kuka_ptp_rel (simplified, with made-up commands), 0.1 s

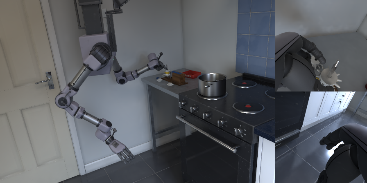R joints -52 6 103 113 24 -65, 116 -285 597, 31 9 -95, 66 -74 15, 96, tips 15 -12 123, 26 105 124, 5 106 125, -16 106 122, -40 102 103. L joints 6 23 109 -21 -88 123, 505 502 950, 71 12 -70, 27 -95 12, 28, tips 15 -16 125, 23 -76 125, 5 -44 74, -11 -40 66, -27 -38 59. Torso joints 437. Camera 246 -1554 1476, -1 94 -33, 99 -3 -10

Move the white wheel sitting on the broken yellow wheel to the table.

R: PTP_REL {A1 0.00, A2 -0.06, A3 -0.01, A4 -0.05, A5 -0.02, A6 0.01}
L: PTP_REL {A1 -0.16, A2 0.40, A3 -0.44, A4 0.65, A5 0.99, A6 -0.10}
L: GRIP(22.2)
L: SET_thumb({thumb_x 0.0, thumb_y -1.9, thumb_z 0.0})
L: SET_index({index_x -0.1, index_y 1.4, index_z 0.0})
